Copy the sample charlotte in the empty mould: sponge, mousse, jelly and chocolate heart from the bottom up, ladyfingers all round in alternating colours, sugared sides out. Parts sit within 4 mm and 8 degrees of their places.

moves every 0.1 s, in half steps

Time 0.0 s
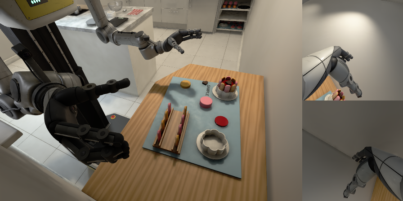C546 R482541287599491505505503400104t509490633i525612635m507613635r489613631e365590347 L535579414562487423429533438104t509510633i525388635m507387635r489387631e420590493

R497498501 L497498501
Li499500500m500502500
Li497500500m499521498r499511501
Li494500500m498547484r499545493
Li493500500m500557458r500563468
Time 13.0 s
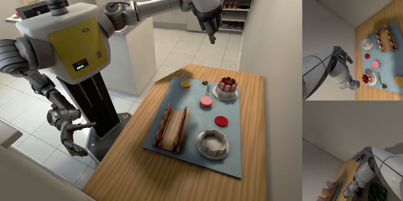C546 R422628329600497491491506401104t509490633i525612635m507613635r489613631e321632426 L543559384534591523479484596043t512490634i516409635m507453580r489457572e542551471

L491496524500494500500 B504504488
L493498519500496500500 B504503490
L493498512 B503502493
L495498507 B502501496
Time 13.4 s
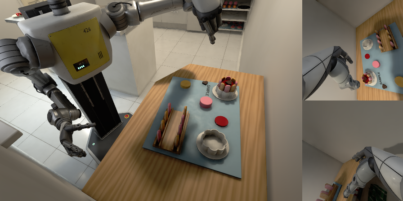C546 R421628328599497488488506401104t509490633i525612635m507613635r489613631e323632428 L543559384534591522479484597043t512490634i516409635m507453580r489457572e545550470

L497498503500498500500
hold
hold
L493516508498506499500
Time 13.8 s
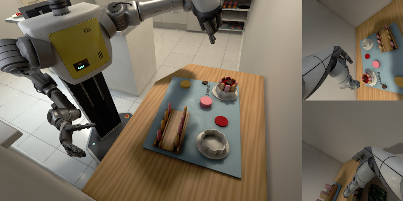C546 R421628328599497488488506401104t509490633i525612635m507613635r489613631e324632429 L543559384534591522479484597043t512490634i516409635m507453580r489457572e545550470

L489538517497514501500
L489558530496524505500
L487570536493532506500
L485578539493536506500
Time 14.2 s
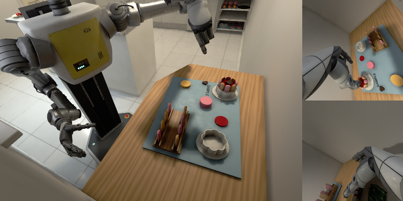C546 R421628328599497488488506401104t509490633i525612635m507613635r489613631e323632428 L541571389535593514495487599043t512490634i516409635m507453580r489457572e543557484

L483582539493536506500
L483582539493536506500
L483582539495536507500
L483582539495536507500
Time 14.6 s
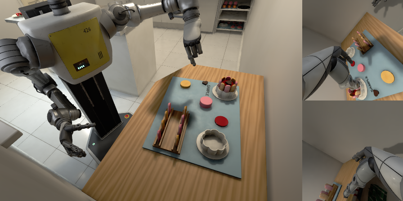C546 R421628328599497488488506401104t509490633i525612635m507613635r489613631e323632428 L538592398532595499527492596043t512490634i516409635m507453580r489457572e535564504

L486582537495536509500
L486582537496536509500e464524557
L486582537497536507500e468528546
L486582537497536507500
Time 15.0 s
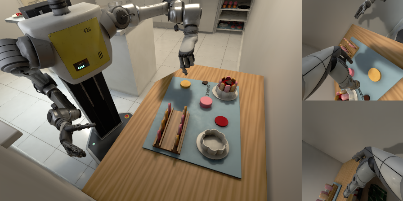C546 R421628328599497488488506401104t509490633i525612635m507613635r489613631e323632428 L535610406524596488552498585043t512490634i516409635m507453580r489457572e527569516

L487582536499536508500
L489582530499536508500
L492578521499532508500
L496564511500524506500
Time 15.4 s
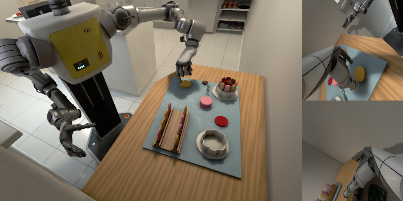C546 R421628328599497488488506401104t509490633i525612635m507613635r489613631e323632428 L533626411515597481570503571043t512490634i516409635m507453580r489457572e523578520

L496544505501516503500
L497520501502508501500
L497504501
hold
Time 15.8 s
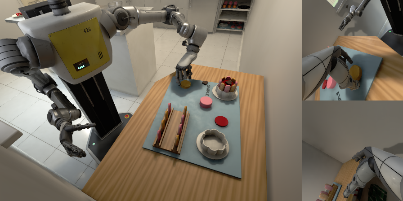C546 R421628328599497488488506401104t509490633i525612635m507613635r489613631e323632428 L533632412512597481575504566043t512490634i516409635m507453580r489457572e523582518

hold
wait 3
L499496497
hold
hold
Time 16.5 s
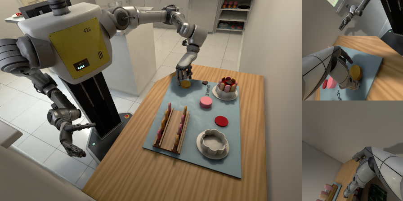C546 R421628328599497488488506401104t509490633i525612635m507613635r489613631e324632428 L533632412512597481575503566043t512490634i516409635m507453580r489457572e523582518

hold
L499510497498502499500t501498500i500502500
L500518496t500496500i500505500m500500499r500500499
L500514496t500499500i500501500m500500499r500499500
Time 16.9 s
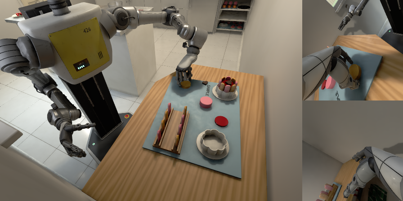C546 R421628328599497488488506401104t509490633i525612635m507613635r489613631e324632428 L533634411512597480576504565040t512488634i517411635m507453580r489457571e523584517

Lt501498500i500503500m500500501r500500501
Lt501497500i500505500m500500501r500500501
hold
Li500505500
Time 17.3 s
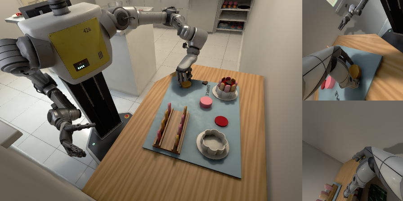C546 R421628328599497488488506401104t509490633i525612635m507613635r489613631e323632428 L533635411512597480576504565035t513485634i517416635m507453581r489457572e523584517

Lt500503500i500501500
Lt500498500i500503500m500500499r500500498
Lt500497500i500503500m500500497r500500497
Lt500496500i500504500m500500496r500500497
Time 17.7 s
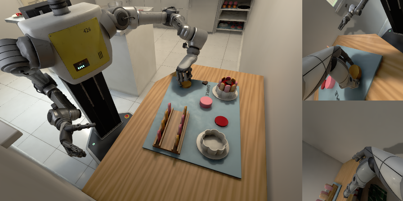C546 R421628328599497488488506401104t509490633i525612635m507613635r489613631e324632428 L533635411512597480576504565034t513486634i516418636m507453579r489456570e523584517

Lt500496500i500505500r500500497
Lt500496500i500505499m500500497r500500497
Lt500495500m500500497r500499498
L497494501r500499498
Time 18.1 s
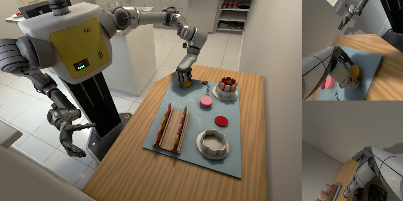C546 R421628328599497488488506401104t509490633i525612635m507613635r489613631e324632428 L533635411512597480576504565033t513485634i516419635m507453575r489456566e523584517

L497478501
L496456499502498501500
L497434490505494504500
L501422481510490508500
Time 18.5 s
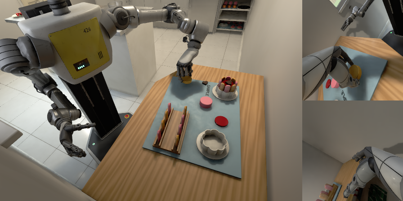C546 R421628328599497488488506401104t509490633i525612635m507613635r489613631e324632428 L533626410512598482574503567032t513485634i516419635m507453574r489455565e525580517

L506426455514484514500
L508442428515480516500
L512466406513482516500
L513486392512484513500t500496499i501504500
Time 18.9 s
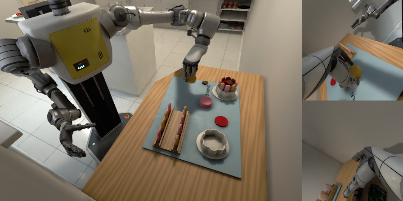C546 R421628328599497487488506401104t509490633i525612635m507613635r489613631e324632428 L535614394501600495564503577032t513484634i516419635m507453574r489455565e535580500

L512496387512484513500t500496499
L512498389512482513500t499496500
L512498389510482514500t499496500
L513500390510482514500t499496500
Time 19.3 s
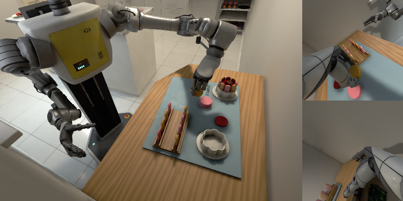C546 R421628328599497487488506401104t509490633i525612635m507613635r489613631e324632429 L538614373491600503554502584031t513484634i517420635m507453574r489455565e542585473

L513500390510484514500t499495499i500505499
L513500390508484514500t499495499
L513500390508482514500t499495500
L513500390508482514500t499495500i500504500
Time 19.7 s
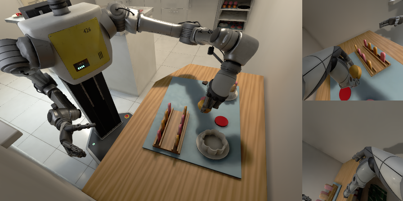C546 R421628328599497487488506401104t509490633i525612635m507613635r489613631e324632429 L541614349478597509543501590031t513484634i516421635m507453574r489455565e542585447

L513500390505482515500t499495500
L515502392505482515500t499495500
L514510401505484515500t499496499
L511516412503484514500t499496499
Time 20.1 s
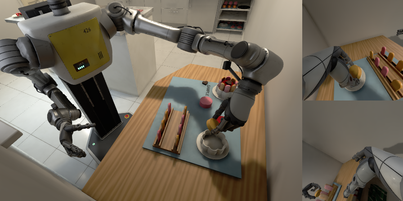C546 R421628328599497487488506401104t509490633i525612635m507613635r489613631e324632429 L544615323463592512530500595030t513483634i516420636m507453574r489455565e537581421

L508526445501488509500t499496499
L505534476500494504500t499496499
L502524494t499496499
Lt499496500
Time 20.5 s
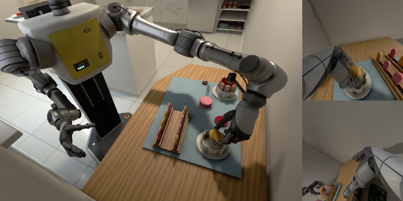C546 R421628328599497488488506401104t509490633i525612635m507613635r489613631e324632429 L545619318459590511527501596030t513483633i516420636m507453574r489455565e532580411

Lt499496500
Lt498496500
L499500502t498496499
Lt498496499
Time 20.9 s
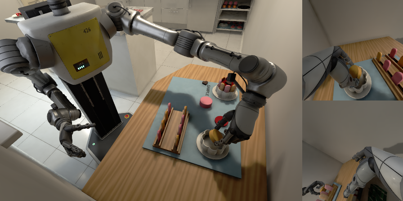C546 R421628328599497488488506401104t509490633i525612635m507613635r489613631e324632429 L545620318459591511526501596030t513483634i516421636m507453574r489455565e532580411

Lt498496499
Lt498496500
Lt498496500
Lt498496500
L497498503t498496499i501504499
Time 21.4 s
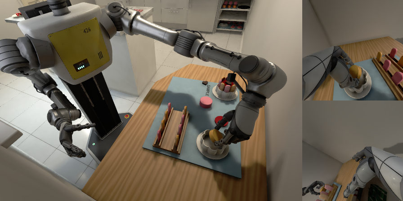C546 R421628328599497488488506401104t509490633i525612635m507613635r489613631e324632429 L546620318459591510526501596030t513483634i516421636m507453574r489455565e532580411

Lt498496499
Lt498496500
Lt498496500
Lt498496500
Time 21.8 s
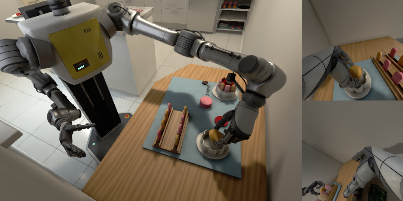C546 R421628328599497488488506401104t509490633i525612635m507613635r489613631e324632429 L545620318459591510526501596030t513483634i517421635m507453574r489455565e532580411

Lt498496500
L499504502t498496500
L499516504500498500500t498495499
L499524504t498495499
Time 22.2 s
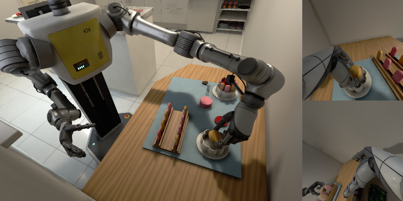C546 R421628328599497488488506401104t509490633i525612635m507613635r489613631e324632429 L546622318459591510526501597030t513483634i517421635m507453574r489455565e532581412

L499526504t498496499
L499522504t498496500
L499518502t498496500
L499510502t498496500
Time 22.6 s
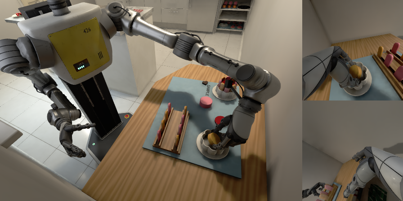C546 R421628328599497488488506401104t509490633i525612635m507613635r489613631e324632429 L546627318459591510526501597030t513483634i517421635m507453574r489455565e531584411

Lt498496499
Lt498496499
Lt498496499
Lt498496500
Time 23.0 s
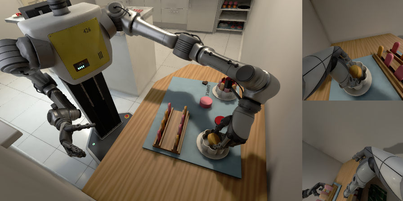C546 R421628328599497488488506401104t509490633i525612635m507613635r489613631e324632429 L546628318459591510526501597030t513483634i517421635m507453574r489455565e531584412

Lt499498500i500502500
Lt500499500i500499500
Lt500501500
hold
Lt500502500i500499500
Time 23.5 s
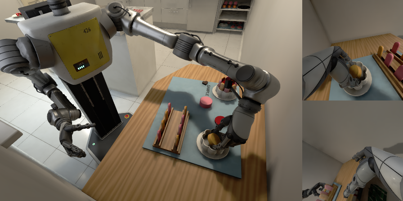C546 R421628328599497488488506401104t509490633i525612635m507613635r489613631e324632429 L546628318459591510526501597031t513484634i517419635m507453574r489455565e531584412

Lt500502500
Lt499503500i500498500
Lt499504500
Li500497500
hold
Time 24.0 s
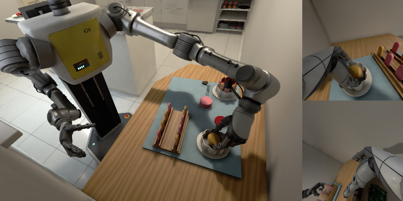C546 R421628328599497488488506401104t509490633i525612635m507613635r489613631e324632429 L546627318459591510526501597032t513485634i517419635m507453574r489455565e531584412

Lt499504499
Li500496500
L497496501t499505499
Lt499505500i500495500
hold
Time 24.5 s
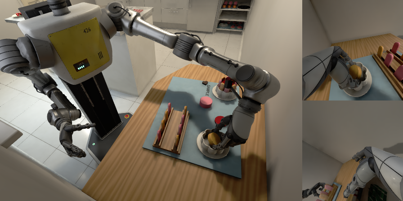C546 R421628328599497488488506401104t509490633i525612635m507613635r489613631e324632429 L546627318459591510526501597033t513486633i517419635m507453574r489455565e531584412

L497496501i500494501
L497494501t499505501
hold
L499494502
